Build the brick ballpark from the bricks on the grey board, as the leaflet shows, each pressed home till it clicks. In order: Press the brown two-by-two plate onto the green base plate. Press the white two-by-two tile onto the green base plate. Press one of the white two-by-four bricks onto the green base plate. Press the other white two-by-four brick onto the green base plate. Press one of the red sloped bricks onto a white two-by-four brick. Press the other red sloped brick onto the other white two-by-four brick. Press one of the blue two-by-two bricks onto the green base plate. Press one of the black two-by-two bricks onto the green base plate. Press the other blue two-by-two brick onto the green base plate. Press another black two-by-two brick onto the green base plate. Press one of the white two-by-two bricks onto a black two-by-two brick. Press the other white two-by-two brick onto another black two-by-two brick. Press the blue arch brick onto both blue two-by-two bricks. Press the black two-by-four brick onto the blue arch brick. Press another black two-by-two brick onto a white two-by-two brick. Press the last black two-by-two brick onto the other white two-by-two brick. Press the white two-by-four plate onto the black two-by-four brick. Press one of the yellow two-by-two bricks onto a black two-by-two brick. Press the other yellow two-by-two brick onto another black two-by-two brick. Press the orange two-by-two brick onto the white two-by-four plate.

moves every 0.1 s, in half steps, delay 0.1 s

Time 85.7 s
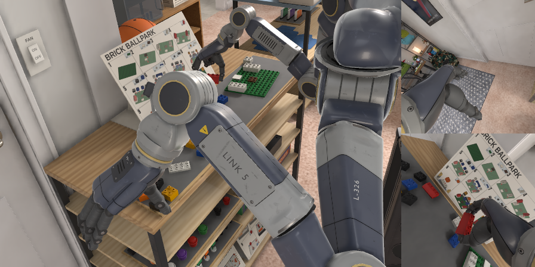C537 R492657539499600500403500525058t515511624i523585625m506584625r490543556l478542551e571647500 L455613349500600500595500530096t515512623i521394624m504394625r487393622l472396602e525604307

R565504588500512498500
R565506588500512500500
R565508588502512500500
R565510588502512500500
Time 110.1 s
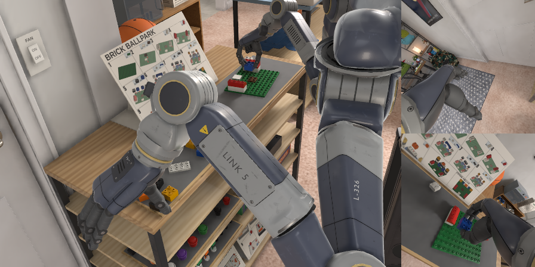C537 R528658561500600500413500549026t515524624i523566625m506565625r490542556l478541552e579650493 L455613349500600500595500530096t515512623i521394624m504394625r487393622l472396602e525604307

R574540549500490500500
R564550541500490498500
R545554529502492498500
R526552517
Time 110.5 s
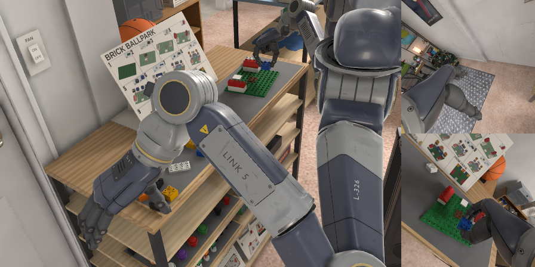C537 R544666572500600499409500542026t515524624i523566625m506565625r490543556l478542551e581649497 L455613349499600500595500530096t515512623i521394624m504394625r487393622l472396602e525604307

R512542506
R504528501500500500500
R502512500
R502502500
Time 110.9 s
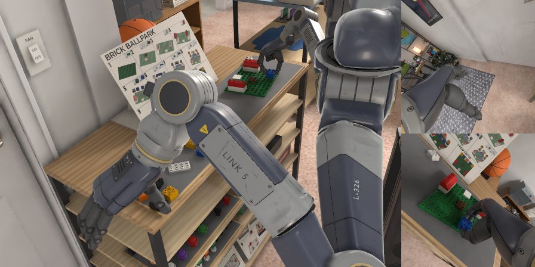C537 R547676574500600500408500540026t515524624i523566625m506565625r490543556l478542551e582649495 L455613349500600500595500530096t515512623i521394624m504394625r487393622l472396602e525604307

hold
hold
R502504498500498500500
R502508498
R502508500500498502500
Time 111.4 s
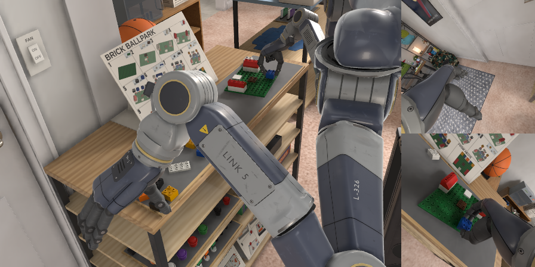C537 R547676574500600500408500540026t515524624i523566625m506565625r490543556l478542551e582649495 L455613349499600500595500530096t515512623i521394624m504394625r487393622l472396602e525604307

R502506500
R502506500
R502506500
hold
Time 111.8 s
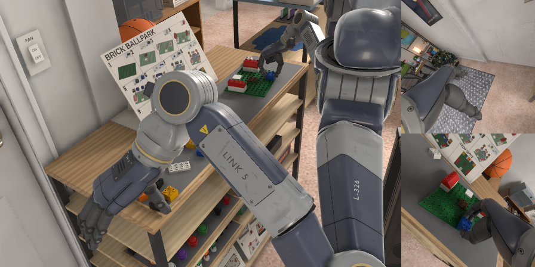C537 R547678574499600500408499539026t516524624i523566625m506565625r490543556l478542551e582649495 L455613349499600500595500530096t515512623i521394624m504394625r487393622l472396602e525604307

R502506500
Rt501523493
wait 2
R502510500
R502516500
R502522500
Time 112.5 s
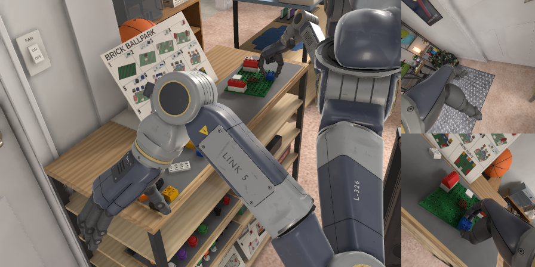C537 R547678574499600500408499539026t515525624i523566625m506565625r490543556l478542551e582649495 L455613348500600500595500530096t515512623i521394624m504394625r487393622l472396602e525604307

R502524500
R502522500
R502522500498500498500
hold
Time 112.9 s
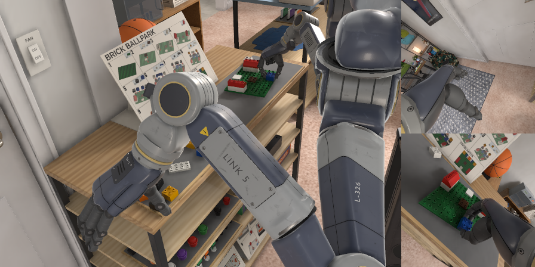C537 R547679574499600501408499539026t515524624i523566625m506565625r490543556l478542551e581649494 L455614348499600500595500530096t515512623i521394624m504394625r487393622l472396602e525604307

hold
R502510500t501518495i499492497m500492497
R502502500t500506499i500497499m500497499
R502500500t500499500i500501500m500501500
Rt500498500i500502500m500502500
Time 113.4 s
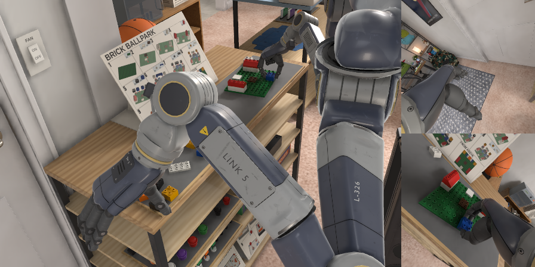C537 R547679574500600500408500539027t515524624i523566625m506565625r490543556l478542551e581649494 L455613349500600500595500530096t515512623i521394624m504394625r487393622l472396602e525604307

Rt500497500i500503500m500503500
Rt500497500i500504500m500504500
Rt500491500i500511500m500512500r500498504l500498504
R502496500t500498500i500505500m500506500r500499503l500499503
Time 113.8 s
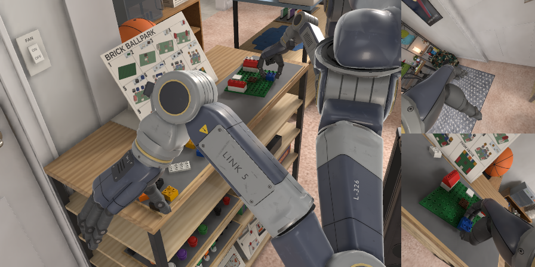C537 R547679574500600500408500539034t515520624i523569625m506568625r490543556l478542551e581649494 L455613349500600500595500530096t515512623i521394624m504394625r487393622l472396602e525604307

R502474500500498500500t500493500i500510500m500511500r500498507l501498506e508496510
R497450497500494500500r500499504l501500503
R477442479500482500500r500500504l500500503
R452448458500470500500r500500502l500500502
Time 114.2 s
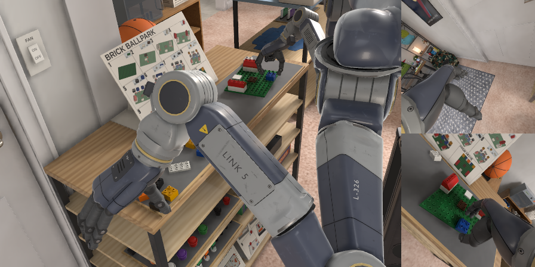C537 R547674573500600500407500537053t515513624i523581625m506581625r490541562l479540556e583649496 L455613349499600500595500530096t515512623i521394624m504394625r487393622l472396602e525604307

R434460443500464500500r500500502
R426470436500464500500r500500502
R424480433498464500500r500500502l500500501
R422484433498464500500r500499501
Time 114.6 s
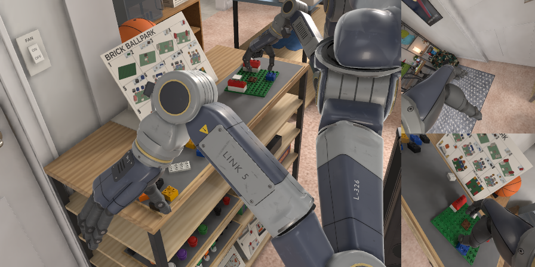C537 R534665562500600501401500513057t515511624i523582625m506583625r490541565l478540558e581648498 L455613349499600500595500530096t515512623i521394624m504394625r487393622l472396602e525604307

R422486433500464500500l501499501
R421490432500462502500
R421492432498462502500
R424494433498464500500e484490522
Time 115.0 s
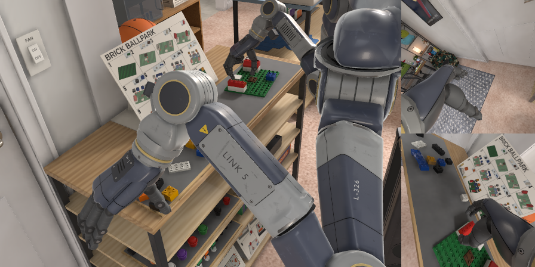C537 R516662547500600501401500485057t515511624i523582625m506583625r490540566l479539559e577648499 L455613349499600500595500530096t515512623i521394624m504394625r487393622l472396602e525604307

R424496433500464500500e481488525
R422498433500464502500e473488526
R421498432498464502500
R421498432498464502500
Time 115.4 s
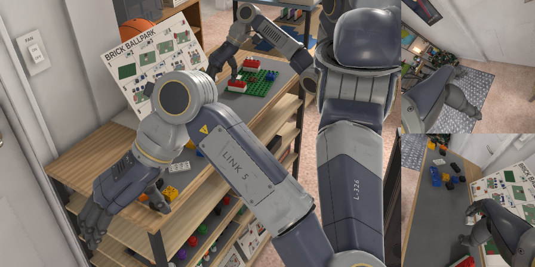C537 R498661532500600501409501458057t515511624i523582625m506583625r490540566l479539559e573646505 L455613349499600500595500530096t515512623i521394624m504394625r487393622l472396602e525604307

R421500432500464502500
R422504433500464502500
R422506433500464500500
R422506433500464500500
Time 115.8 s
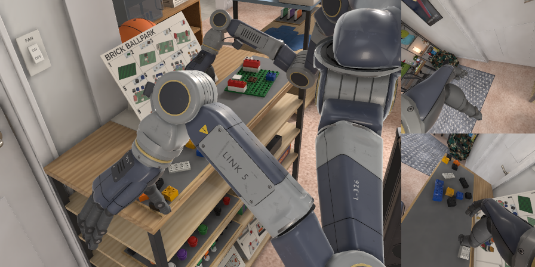C537 R480661517500600500424500435057t515511624i523582625m506583625r490540566l479539559e562641511 L455613349499600500595500530096t515512623i521394624m504394625r487393622l472396602e525604307

R424508433500464502500
R424510433498464502500
R424516435498464502500
R427520438500466502500
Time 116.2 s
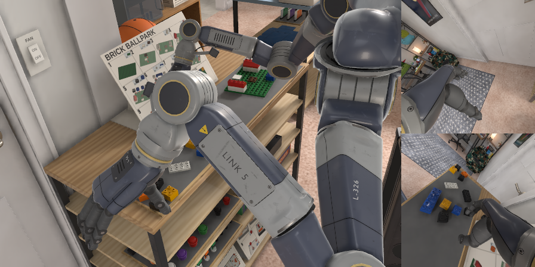C537 R463663502501600500445501416057t515511624i523582625m506583625r490540566l479539559e546633514 L455613349499600500595500530096t515512623i521394624m504394625r487393622l472396602e525604307

R439524448500472502500
R454528461498480502500
R475528479498490502500
R492526492500496502500
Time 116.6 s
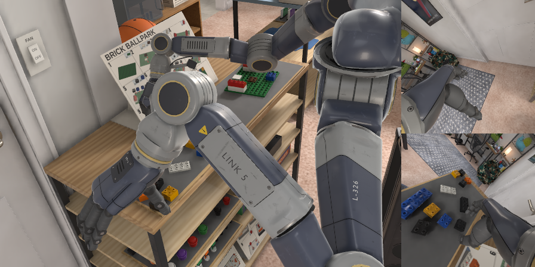C537 R449669490501600500465500406057t515511624i523582625m506583625r490540566l479539559e530624510 L455613348500600500595500530096t515512623i521394624m504394625r487393622l472396602e525604307

R500516500
hold
hold
hold
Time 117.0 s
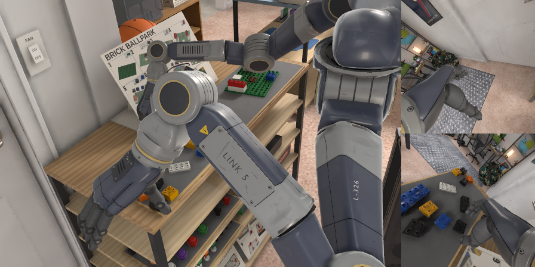C537 R447673489500600500466500406057t515511624i523582625m506583625r490540566l479539559e528624508 L455613349499600500595500530096t515512623i521394624m504394625r487393622l472396602e525604307

hold
hold
R504498501
hold
R505498503
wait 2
R502498500
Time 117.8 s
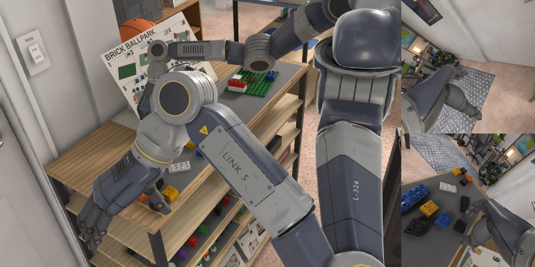C537 R447672490500600500466500406057t515511624i523582625m506583625r490540566l479539559e529624508 L455613349500600500595500530096t515512623i521394624m504394625r487393622l472396602e525604307

R502504500t500505500i500495500m500495500
R502516500500502500500
R502526500t500505500i500495500
R502528502t500504500i500495500m500496500
R502524502t500504500m500496500
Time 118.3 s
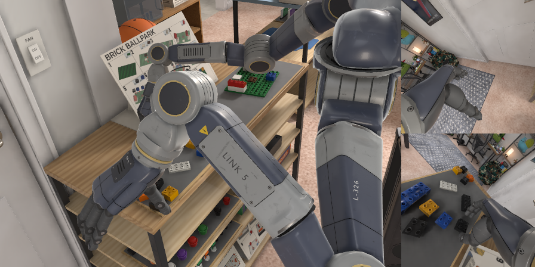C537 R447676489500600500465500406048t515516624i523578625m506578625r490540566l479539559e529625508 L455613348500600500595500530096t515512623i521394624m504394625r487393622l472396602e525604307

R502518502t500504500i501496500m500496500
R502510500t500504500i501496500m500496500
Rt500503500i500496500m500496500
Rt500503500i500496500m500496500
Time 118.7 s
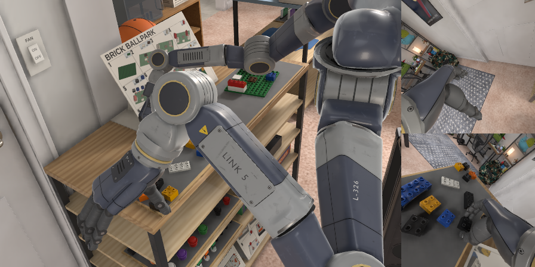C537 R447680490500600500465500406038t515520624i524572625m506573625r490540566l479539559e528625507 L455613349500600500595500530096t515512623i521394624m504394625r487393622l472396602e525604307

Rt500503500i500496500m500496500
Rt500504500i500496500m500496500
Ri500496500m500496500
Rt500499500i500501500m500499500
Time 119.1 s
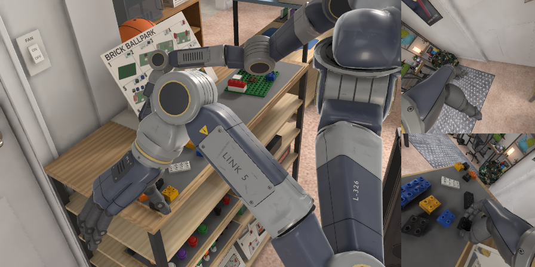C537 R447680489500600500465500406030t515523624i524568625m506568625r490540566l479539559e528625507 L455613348500600500595500530096t515512623i521394624m504394625r487393622l472396602e525604307

Rt500508498i499496499m500497499r500500499l500500499
Rt501518496i499492498m500493498r500500497l500500498
Rt502525493i498488497m500490496l501500497
Rt502523493r500500497
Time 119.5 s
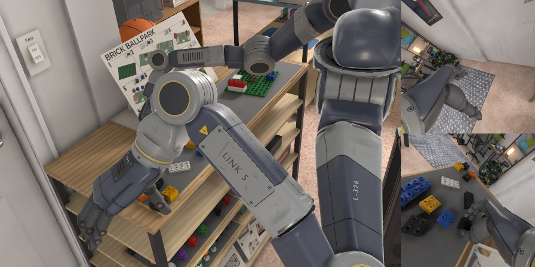C537 R447680490500600500465500406027t515525624i524567625m506567625r490540564l479539558e528625507 L455613349500600500595500530096t515512623i521394624m504394625r487393622l472396602e525604307

R504486501t502523493i498487497m499488496r500500497l501501497
R502460502i499487496r500500497
R512446510498508500500r500500497l500500498e515500521
R532446526498522500500r500500497l500500498
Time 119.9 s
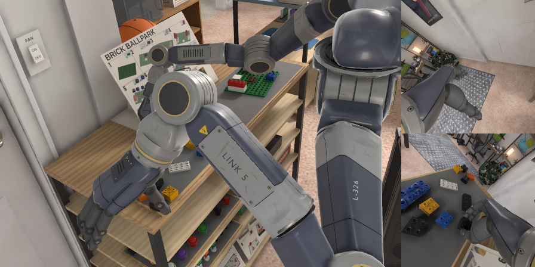C537 R447675490500600500465500406026t515525624i524566625m506567625r490540561l479540555e529625507 L455613348500600500595500530096t515512623i521394624m504394625r487393622l472396602e525604307

R553456546500532500500
R571466560500536500500
R579476568500536498500t502524493r500501498l500501498
R582482572500538498500
